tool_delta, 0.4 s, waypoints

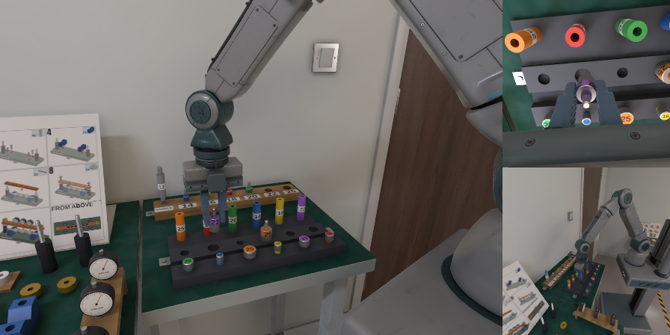R -74 315 545, 0 100 0, 95 0 31, 21. Base. Camera 392, 0 35 94, 100 -1 0

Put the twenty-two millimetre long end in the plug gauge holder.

R560559465500500500479
